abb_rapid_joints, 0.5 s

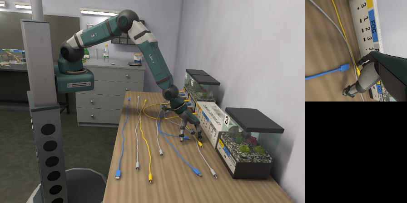R joints 53 56 92 -8 -48, 439 -526 19, -23 -44 -87, 95 -28 -11, 54, tips 15 0 125, 15 93 125, 7 44 74. Torso joints 659. Base. Camera -175 -1076 491, 53 77 -35, 84 -54 8
MoveAbsJ [52.9,56.3,91.6,-8.3,-47.8], vmax, fine, tool0;
g_MoveTo 53.6;
Set_thumb [15.0,0.0,124.6];
Set_index [14.8,93.4,125.2];
Set_middle [6.7,43.8,74.0];
Set_torso [659.2];
Set_base [0.0,0.0,0.0];

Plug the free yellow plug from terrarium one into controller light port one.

MoveAbsJ [53.4,54.7,94.4,-9.6,-47.9], vmax, fine, tool0;
g_MoveTo 53.2;
Set_thumb [15.5,0.5,124.6];
Set_index [15.0,92.9,125.3];
Set_middle [6.7,43.8,74.1];
